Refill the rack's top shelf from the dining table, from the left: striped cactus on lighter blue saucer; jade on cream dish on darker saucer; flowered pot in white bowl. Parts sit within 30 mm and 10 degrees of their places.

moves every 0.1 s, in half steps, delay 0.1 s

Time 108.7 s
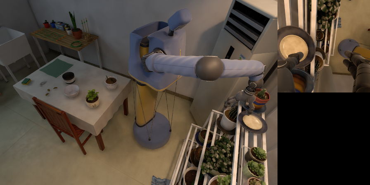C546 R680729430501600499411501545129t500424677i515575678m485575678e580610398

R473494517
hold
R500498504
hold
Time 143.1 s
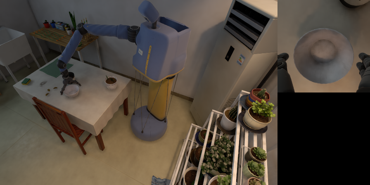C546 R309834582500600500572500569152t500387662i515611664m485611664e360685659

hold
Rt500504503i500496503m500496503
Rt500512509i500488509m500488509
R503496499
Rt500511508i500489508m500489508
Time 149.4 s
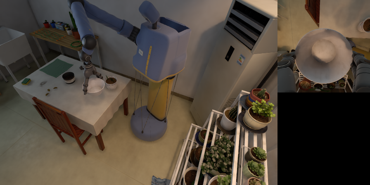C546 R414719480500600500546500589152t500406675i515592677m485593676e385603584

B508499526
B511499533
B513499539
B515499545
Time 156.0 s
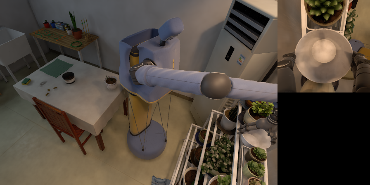C546 R690732377500600500411500545152t500406675i515592677m485594676e581616375

hold
R500500504
R500504504
R499506502
R499508502
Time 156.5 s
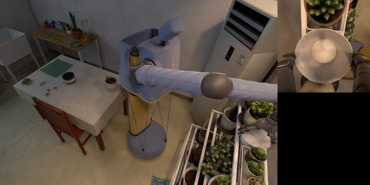C546 R690732377500600500411500545152t500406675i515592677m485594676e581616375

R500508504
R500508504
R500506504
R500508504
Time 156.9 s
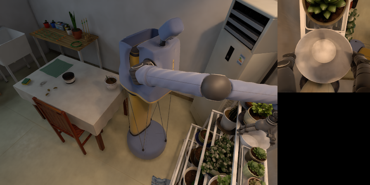C546 R690735376500600500411500545152t500406675i515592677m485594676e582617374

R500510504
R501498503
hold
hold
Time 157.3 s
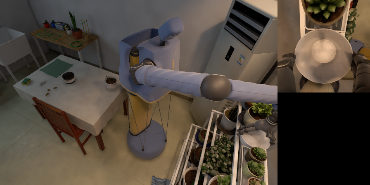C546 R690735376500600500411500545152t500405675i515591677m485593676e581618374

R500498504
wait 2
Rt500512505i500494503m500489504
Rt500504502i500498501m500496502
Rt500499500i500501500m500501500
Rt500498500i500502500m500502499
Rt500498499i500503499m500503498
Rt500498498i500503498m500503497
Rt500490492i500511492m500512491
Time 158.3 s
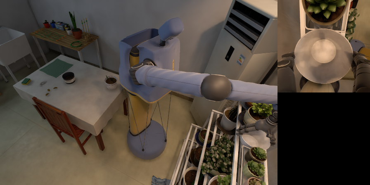C546 R690735376500600500411500545152t500401673i515595676m485596675e581618374

Rt500482487i500517488m500518488
Rt500488491i500513491m500513491
Rt500495496m500505496
Rt500501501i500501499m500498501
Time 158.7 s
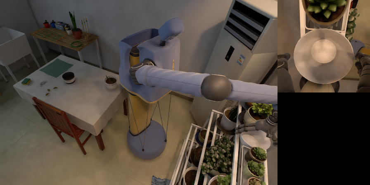C546 R690735377500600500411500545152t500387663i515609666m485611665e582618374

hold
R500496504t500501501
R500478504
R500456504
R491434508
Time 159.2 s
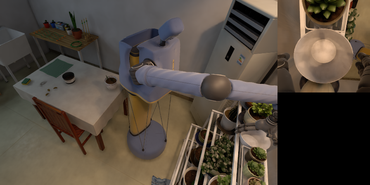C546 R690733377500600500411500545152t500389664i515610665m485609666e581617375

R477422516
R447434532
R416460546
R400476553e423474469
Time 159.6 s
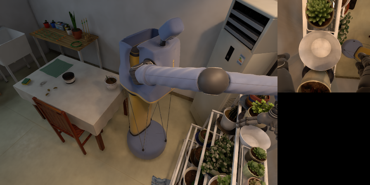C546 R685719380501600499411501545152t500389664i515610665m485609666e574608375

R400480553e425476473
R410484552e435484476
R422488547e443490479
R438490538e456494484
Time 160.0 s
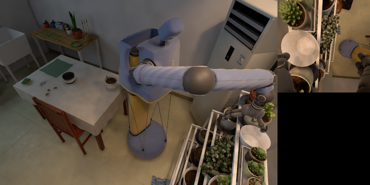C546 R664715390501600499411502545152t500389664i515610665m485609666e556602369

R456492528e469496489
R477496516
hold
hold
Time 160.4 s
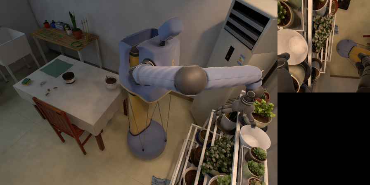C546 R654713395501600499411501545152t500389664i515610665m485609666e549600367

hold
hold
B498501497
B495503491
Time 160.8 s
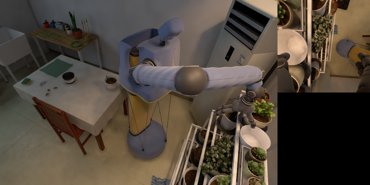C546 R654714395500600500411500545152t500389664i515610665m485609666e549601367

B491505483
B487507476
B483509469
B480511463
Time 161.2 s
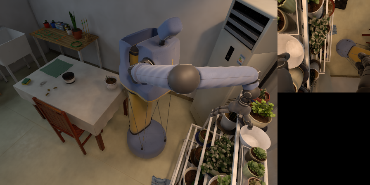C546 R647714394500600500413500550152t500389664i515610665m485609666e541600371

B476514456
B473516449
B470518443
B467519438
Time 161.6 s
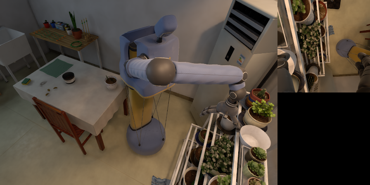C546 R627714392500600500420500560152t500389664i515610665m485609666e519600383

B465521434
B463523429
B461524425
B458525422
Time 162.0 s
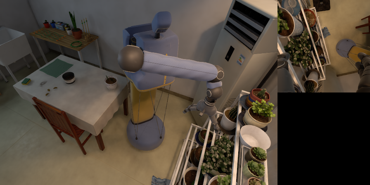C546 R596714394500600500434500575152t500389664i515610665m485609666e489600406

B457526419
B457527417
B456527416
R504498502 B455527416
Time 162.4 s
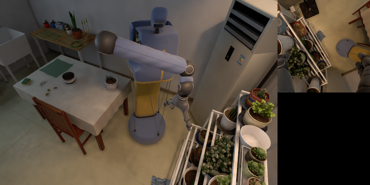C546 R560713405500600500454500589152t500389664i515610665m485609666e459600442

B455528415
B456528415
B457527417
B457526419
